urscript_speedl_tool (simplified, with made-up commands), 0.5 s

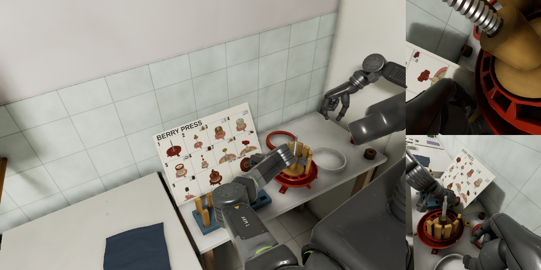R 426 652 860, -11 95 -30, -94 0 34, 12, tips 15 28 124, 15 66 125, 7 44 74, -10 40 66, -21 39 60. L 136 856 778, -34 94 -5, 13 0 -99, 11, tips 15 -29 124, 15 -65 126, 6 -44 74, -10 -40 66, -21 -39 60. Base. Camera 883, -7 62 78, 99 10 0

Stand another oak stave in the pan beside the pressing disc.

right: speedl(in_tool([0.000, 0.000, 0.000, 0.00, 0.00, 0.00]), a=5)
right: rq_move(224)
right: set_thumb([0.000, 0.000, 0.000])
right: set_index([0.000, 0.000, 0.000])
right: set_middle([0.000, 0.000, 0.000])
right: set_ring([0.000, 0.000, 0.000])
right: set_little([0.000, 0.000, 0.000])
left: speedl(in_tool([0.008, -0.001, 0.018, 0.00, 0.00, 0.00]), a=5)
left: rq_move(225)
left: set_thumb([0.000, 0.000, 0.000])
left: set_index([0.000, 0.000, 0.000])
left: set_middle([0.000, 0.000, 0.000])
left: set_ring([0.000, 0.000, 0.000])
left: set_little([0.000, 0.000, 0.000])
set_base([0.000, 0.000, 0.000])
